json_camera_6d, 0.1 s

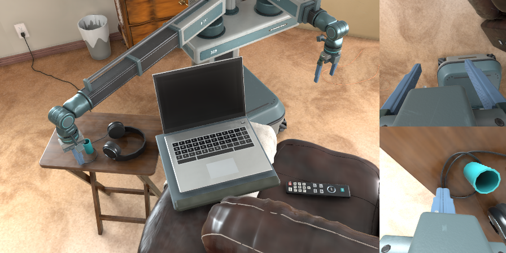R -413 131 1401, 5 67 74, 83 -44 34, 0. L 602 -225 1656, 5 67 74, -88 38 -29, 80. Camera 1734, -5 -67 -74
{"right": {"position": [-0.413, 0.131, 1.401], "rotation": [-0.551, -0.601, 0.579, 0.833, -0.437, 0.339], "gripper": 0.000}, "left": {"position": [0.602, -0.225, 1.656], "rotation": [0.479, 0.635, -0.605, -0.876, 0.385, -0.290], "gripper": 0.080}}

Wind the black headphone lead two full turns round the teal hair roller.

{"right": {"position": [-0.410, 0.131, 1.401], "rotation": [-0.594, -0.578, 0.560, 0.803, -0.468, 0.368], "gripper": 0.000}, "left": {"position": [0.602, -0.225, 1.656], "rotation": [0.480, 0.635, -0.605, -0.876, 0.385, -0.291], "gripper": 0.080}}
